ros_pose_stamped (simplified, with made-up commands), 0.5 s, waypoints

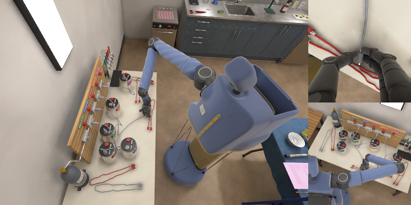R 406 -451 22, 0 1 -100, 27 -96 -1, 10, tips 0 -16 176, 15 14 178, -15 19 178. Base. Camera 657 349 1460, -21 -53 -82, -95 29 6
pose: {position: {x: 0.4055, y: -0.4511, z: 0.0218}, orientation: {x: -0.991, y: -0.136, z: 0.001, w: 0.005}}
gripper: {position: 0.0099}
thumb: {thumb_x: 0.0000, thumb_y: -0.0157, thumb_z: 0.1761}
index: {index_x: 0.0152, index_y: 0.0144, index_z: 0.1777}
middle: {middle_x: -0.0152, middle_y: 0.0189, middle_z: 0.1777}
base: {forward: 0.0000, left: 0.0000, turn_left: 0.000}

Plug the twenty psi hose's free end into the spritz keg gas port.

pose: {position: {x: 0.4046, y: -0.4509, z: 0.0281}, orientation: {x: -0.991, y: -0.135, z: 0.002, w: 0.006}}
gripper: {position: 0.0000}
thumb: {thumb_x: 0.0000, thumb_y: 0.0091, thumb_z: 0.1633}
index: {index_x: 0.0152, index_y: -0.0045, index_z: 0.1688}
middle: {middle_x: -0.0152, middle_y: -0.0020, middle_z: 0.1698}
base: {forward: 0.0001, left: 0.0000, turn_left: 0.000}
